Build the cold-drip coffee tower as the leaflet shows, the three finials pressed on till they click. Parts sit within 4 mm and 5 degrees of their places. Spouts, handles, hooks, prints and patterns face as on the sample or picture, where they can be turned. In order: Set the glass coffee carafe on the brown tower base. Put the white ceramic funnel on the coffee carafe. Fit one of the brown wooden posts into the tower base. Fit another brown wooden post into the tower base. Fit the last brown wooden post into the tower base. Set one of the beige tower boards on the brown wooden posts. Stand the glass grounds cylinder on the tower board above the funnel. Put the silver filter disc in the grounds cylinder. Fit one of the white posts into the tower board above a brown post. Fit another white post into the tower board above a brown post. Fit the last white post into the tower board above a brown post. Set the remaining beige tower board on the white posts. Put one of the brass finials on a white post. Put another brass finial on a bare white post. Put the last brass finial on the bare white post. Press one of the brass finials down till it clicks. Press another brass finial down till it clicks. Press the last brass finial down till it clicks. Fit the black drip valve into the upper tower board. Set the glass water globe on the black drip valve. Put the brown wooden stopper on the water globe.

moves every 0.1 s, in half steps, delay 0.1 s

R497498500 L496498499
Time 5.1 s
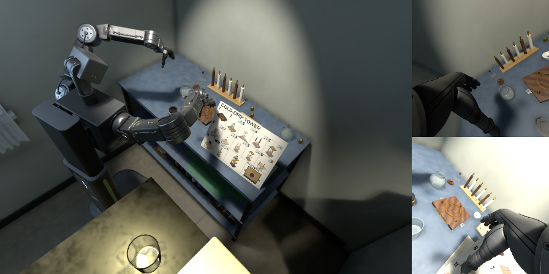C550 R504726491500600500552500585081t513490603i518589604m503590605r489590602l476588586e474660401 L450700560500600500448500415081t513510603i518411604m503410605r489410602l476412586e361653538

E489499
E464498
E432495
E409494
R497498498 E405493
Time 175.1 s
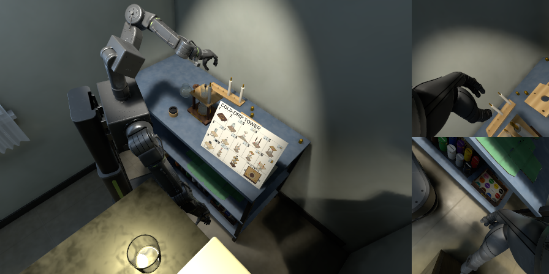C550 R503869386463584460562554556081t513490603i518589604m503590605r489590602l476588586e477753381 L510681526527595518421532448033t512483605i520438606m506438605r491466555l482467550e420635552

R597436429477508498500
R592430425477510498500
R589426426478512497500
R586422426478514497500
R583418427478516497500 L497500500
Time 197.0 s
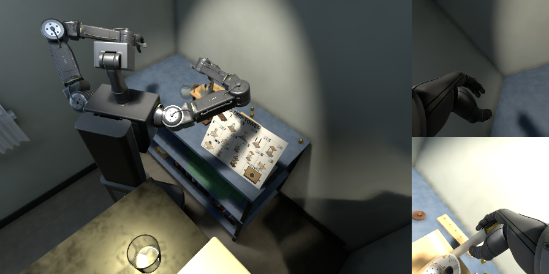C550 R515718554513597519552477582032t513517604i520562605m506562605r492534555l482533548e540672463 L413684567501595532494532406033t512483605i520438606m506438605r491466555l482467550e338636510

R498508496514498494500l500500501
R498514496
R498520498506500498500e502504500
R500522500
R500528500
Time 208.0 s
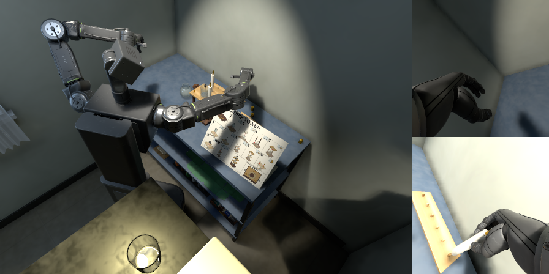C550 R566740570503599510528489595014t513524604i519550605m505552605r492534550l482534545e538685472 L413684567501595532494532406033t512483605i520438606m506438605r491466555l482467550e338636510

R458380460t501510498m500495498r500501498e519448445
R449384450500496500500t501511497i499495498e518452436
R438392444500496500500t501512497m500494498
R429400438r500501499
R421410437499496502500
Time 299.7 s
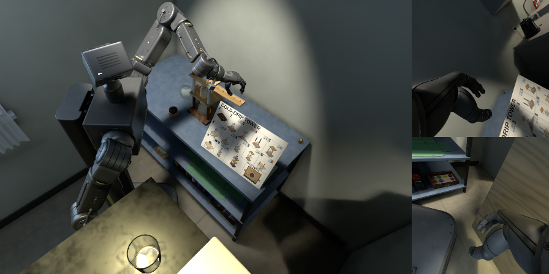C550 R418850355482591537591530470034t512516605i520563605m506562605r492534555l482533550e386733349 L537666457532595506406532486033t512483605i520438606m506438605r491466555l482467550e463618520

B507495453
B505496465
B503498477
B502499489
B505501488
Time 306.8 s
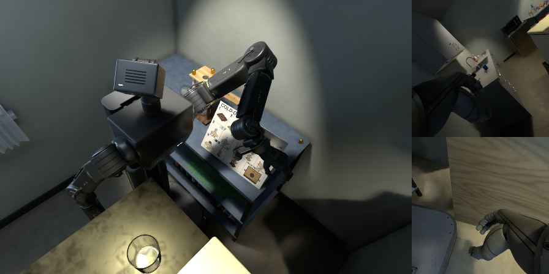C550 R404850360511591539548529417034t512516605i520563605m506562605r492534555l482533550e375733378 L560666357527595483421532553033t512483605i520438606m506438605r491466555l482467550e549618449

E577500
E603500
E626500
E646500
E662500
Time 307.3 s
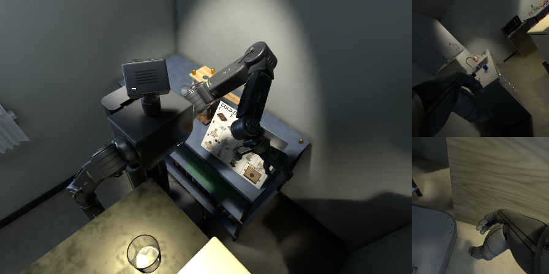C550 R404850360511591539547529417034t512516605i520563605m506562605r492534555l482533550e375733378 L560666357527595483421532553033t512483605i520438606m506438605r491466555l482467550e549618449

E674499
E681499
E682499
E679500
E671500
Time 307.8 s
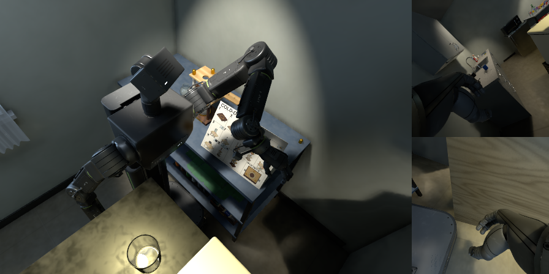C550 R404850360511591539547529417034t512516605i520563605m506562605r492534555l482533550e375733378 L560666357527595483421532553033t512483605i520438606m506438605r491466555l482467550e549618449

E659500
E642500
E621500
E596500
E570500
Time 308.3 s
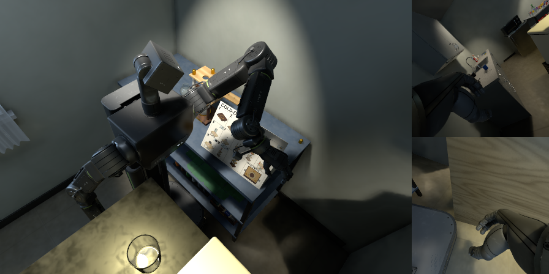C550 R404850360511591539548529417034t512516605i520563605m506562605r492534555l482533550e375733378 L560666357527595483421532553033t512483605i520438606m506438605r491466555l482467550e549618449

E542500
hold
hold
hold
hold
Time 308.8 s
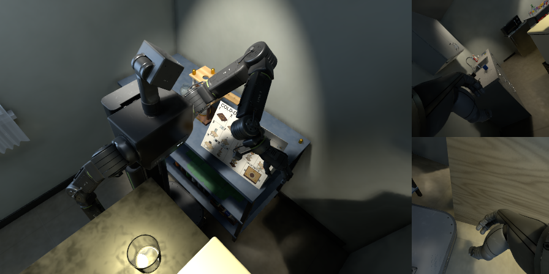C550 R404850360511591539547529417034t512516605i520563605m506562605r492534555l482533550e375733378 L560666357527595483421532553033t512483605i520438606m506438605r491466555l482467550e549618449

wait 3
R500508500e500508500 L499508502e500510500
R500524500e500524500 L499524502e500524500
R500544500e503544500 L499542502e500542500
R500556500e504556501 L499556502e501552498
R499558502e504558501 L499558502e500556500
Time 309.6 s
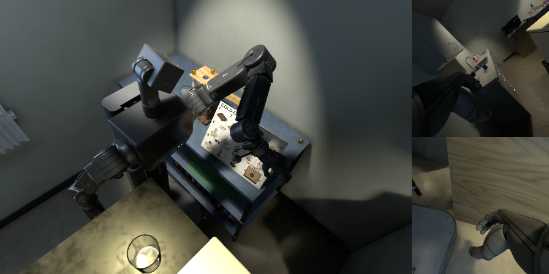C550 R404854360511591539547529417034t512516605i520563605m506562605r492534555l482533550e376736378 L560671357527595483421532553033t512483605i520438606m506438605r491466555l482467550e549621449

R499550502e496552499 L499550502e499554502
R499534502e493534499 L500534503e499540502
hold
hold
L499500502
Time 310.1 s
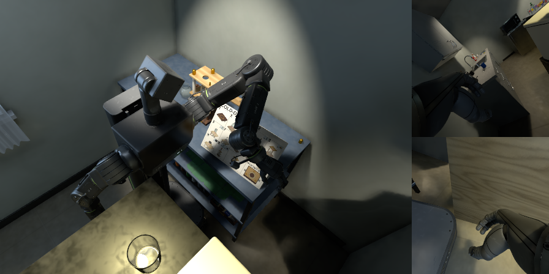C550 R404863360511591539548529417034t512516605i520563605m506562605r492534555l482533550e375745378 L560679357527595483421532553033t512483605i520438606m506438605r491466555l482467550e549631449

hold
hold
L517506511503496502500i500499500
L535512523505492504500
L563524540508486509500
L583532553511482512500e524530537
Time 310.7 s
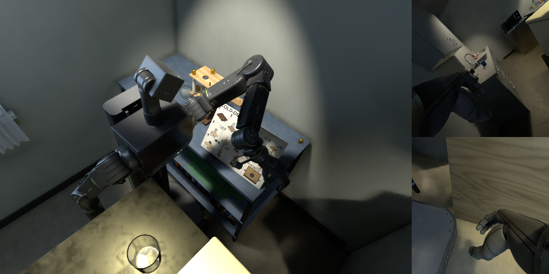C550 R404863360511591539548529417034t512516605i520563605m506562605r492534555l482533550e375745378 L565681360526596486419529550033t512483605i520438606m506438605r491466555l482467550e551633451

L597540567512480514500e526536544
L601546576513478516500e525538548
L600550580510478516500e526542551
L597552583510478516500e523544552
L593554585509480515500e520546552
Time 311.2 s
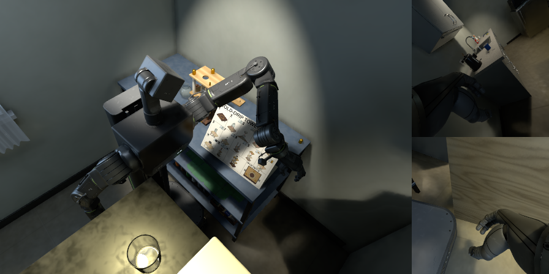C550 R404863360511591539547529417034t512516605i520563605m506562605r492534555l482533550e375745378 L583689373517598496410517541033t512483605i520437606m506438605r491466555l482467550e555639459

L590556590508480516500e517548552
L586558591508480516500
L584560593506480515500e519564553
L580562595504480514500e516568554
L578564595503482512500e514574552
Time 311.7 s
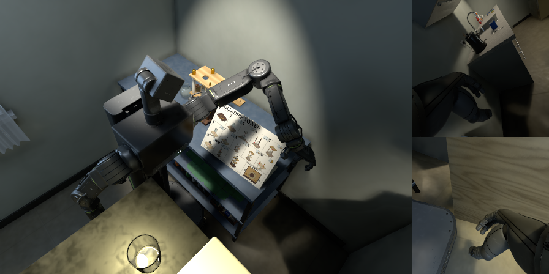C550 R404863360511591539547529417034t512516605i520563605m506562605r492534555l482533550e375745378 L602701392505600503404504528033t512483605i520437606m506438605r491466555l482467550e559650470

L576566597503480510500e509572553
L573566597501480508500e506574551
L572566596499480504500e502572545
L569568596498480503500e498572544
L568570598499480502500
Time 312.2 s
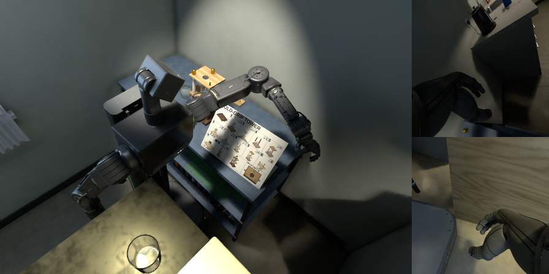C550 R404863360511591539547529417034t512516605i520563605m506562605r492534555l482533550e375745378 L619717413497600503401497513033t512483605i520437606m506438605r491466555l482467550e561668483

L567570599498480499500
L567568599498480496500
L567566599498480493500e490544528
L567566599499480489500e490542525
L564566600498480486500
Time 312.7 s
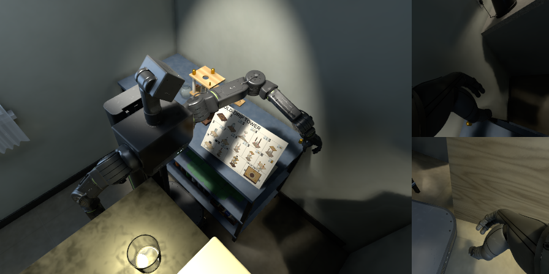C550 R404863360511591539547529417034t512516605i520563605m506562605r492534555l482533550e375745378 L633731434499600501400499499033t512483605i520437606m506438605r491466555l482467550e559678489

L563564601500480484500
L561562603501480483500
L558562603501480480500
L556562603502482478500
L552564605502482478500
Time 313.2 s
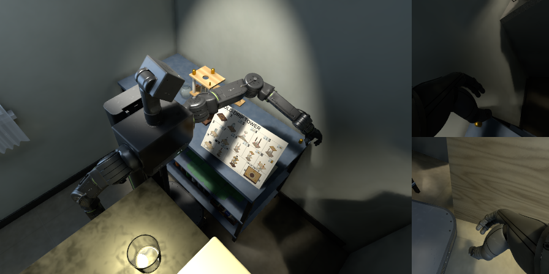C550 R404863360511591539547529417034t512516605i520563605m506562605r492534555l482533550e375745378 L647745456510599502402510485033t512483605i520437606m506438605r491466555l482467550e558683491

L546566606502484478500
L536572606503488480500
L525576607504490483500
L513578602504492485500
L502574594503494490500
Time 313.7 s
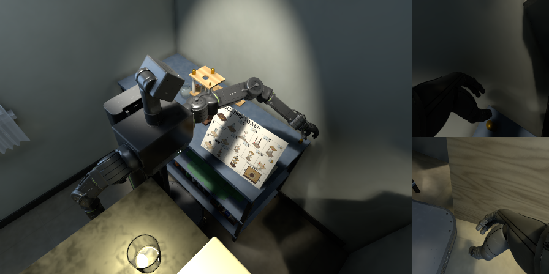C550 R404863360511591539547529417034t512516605i520563605m506562605r492534555l482533550e375745378 L655759476522597505405522476033t512483605i520437606m506438605r491466555l482467550e559687491

L495562573
L492544552
L492526529
L493514515
hold
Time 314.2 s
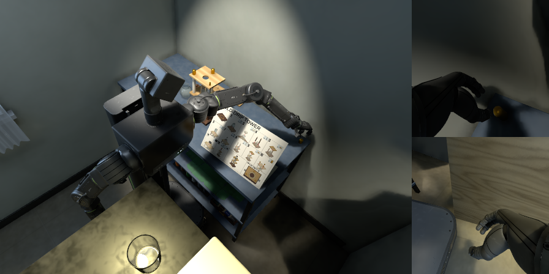C550 R404863360511591539547529417034t512516605i520563605m506562605r492534555l482533550e375745378 L654770489525597506407526475033t512483605i520437606m506438605r491466555l482467550e559692489

hold
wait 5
L497498498
hold
L497498498
hold
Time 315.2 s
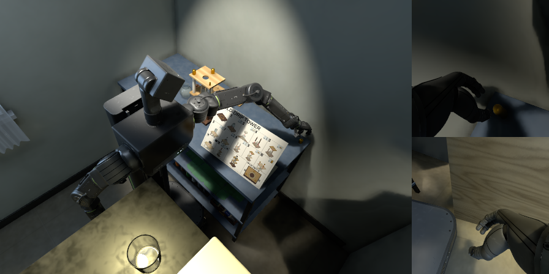C550 R404863360511591539547529417034t512516605i520563605m506562605r492534555l482533550e375745378 L654770490525597506407526475033t512483605i520437606m506438605r491466555l482467550e559692489

hold
L497510495
L497522490
L497538488
L499548489
L496546492
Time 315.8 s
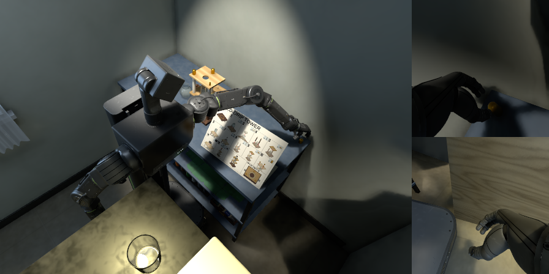C550 R404863360511591539547529417034t512516605i520563605m506562605r492534555l482533550e375745378 L654776488525597506407526475033t512483605i520437606m506438605r491466555l482467550e560695486

L495538496
L496524499
hold
hold
L498500499
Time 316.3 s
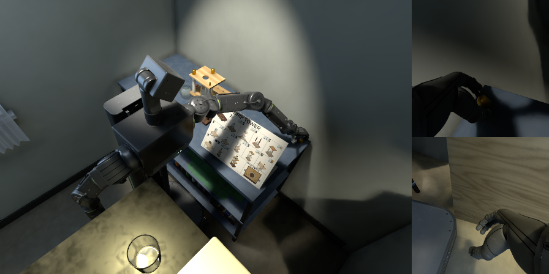C550 R404863360511591539547529417034t512516605i520563605m506562605r492534555l482533550e375745378 L653781488525597506407526475033t512483605i520437606m506438605r491466555l482467550e561699483

hold
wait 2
Lt500496500i500505500m500503500
Lt500494500i500507500m500505500
Lt500494500m500505500
Lt500494500i500507500m500505500
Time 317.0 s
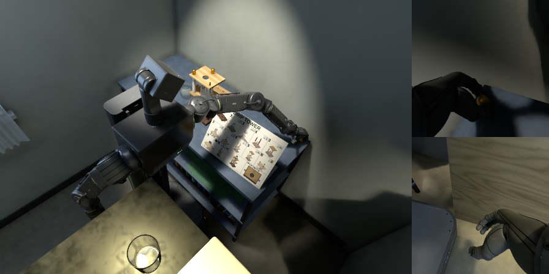C550 R404863360511591539547529417034t512516605i520563605m506562605r492534555l482533550e375745378 L653781488525597506407526475025t512480605i520442606m506441605r491466555l482467550e561700483

Lt500495500i500507500m500505500
Lt500495500i500507500m500505500
Lt500499499i500503499m500501500
Lt501494498i499504498m500502499
Lt501489497i499505498m500504498r500500498l500500498
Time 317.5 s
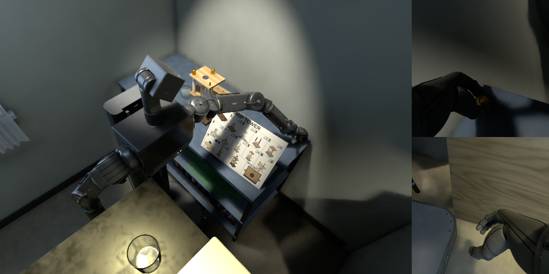C550 R404863360511591539547529417034t512516605i520563605m506562605r492534555l482533550e375745378 L653781488525597506407526475017t512477605i520449606m506446605r491466555l482467550e561699483

Lt502486496i499506498m499505498
L498496499r500500497
L498484499i499507498m499505498l501500498
L498466499r500500498
L497446500r500500498l501499498
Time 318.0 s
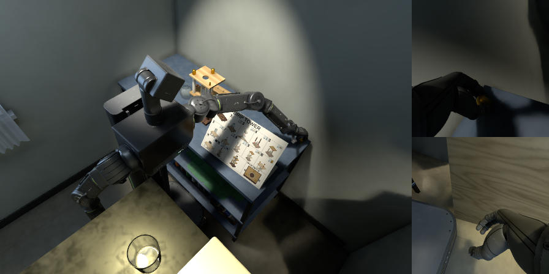C550 R404863360511591539547529417034t512516605i520563605m506562605r492534555l482533550e375745378 L654780487525597507407526475014t513474604i521449606m505446605r492466552l483467547e561698484

L497434500
L497434500r500500498l500500498
L497446500
L498464499t501488497i498507498r500500498l500500498
hold
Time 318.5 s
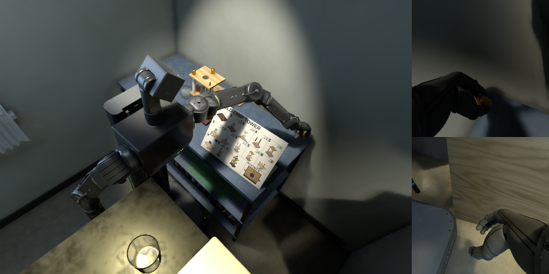C550 R404863360511591539547529417034t512516605i520563605m506562605r492534555l482533550e375745378 L653768488525597507407526475014t513475604i521449606m505446605r492466550l482467545e558692491

L498492499
Lr500499499l500499499
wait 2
L501484483502498501500
L502470463503498505500t501487496m501505498r500499499
L500452433504500511500
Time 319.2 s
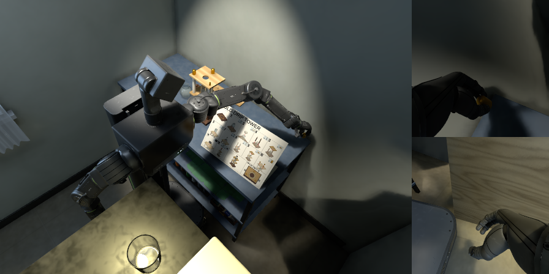C550 R404863360511591539547529417034t512516605i520563605m506562605r492534555l482533550e375745378 L653767487525597507407526475015t512475605i520449606m505446605r492465548l482465543e558691491

L494440411503504515500
L485432393501510521500
L476432386498516524500
L467432381497522526500
L458434382496528525500
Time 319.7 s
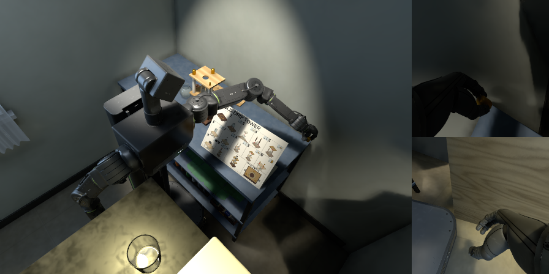C550 R404863360511591539547529417034t512516605i520563605m506562605r492534555l482533550e375745378 L652756470514599508404515478015t512475605i520449606m506446605r492465547l482465543e559687490

L451436382496532525500
L446436385494536523500
L442436387494540521500
L438438389492542519500
L434438391492544517500
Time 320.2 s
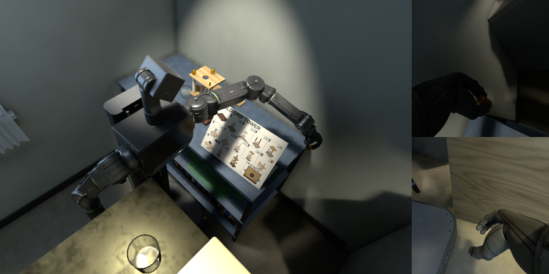C550 R404863360511591539547529417034t512516605i520563605m506562605r492534555l482533550e375745378 L642743446498600503400498501014t512475605i520449606m506446605r492465547l482465543e560684489

L432438392493544515500
L428438394493546512500
L426440394493546509500
L423442395492548507500e504482488
L420442398491548505500e507482485
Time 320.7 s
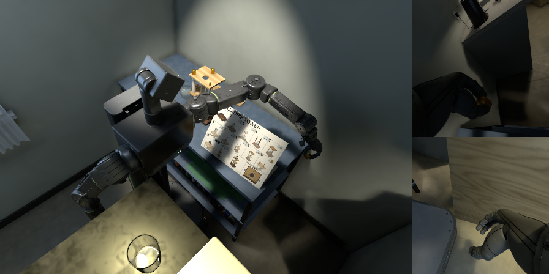C550 R404863360511591539547529417034t512516605i520563605m506562605r492534555l482533550e375745378 L628731423489599501406489532014t512475605i520449606m506446605r492465547l482465543e561681487

L417440398490546503500e508478481
L416442400489546501500
L415444399488544498500
L413446400488544498500
L413448400490542497500
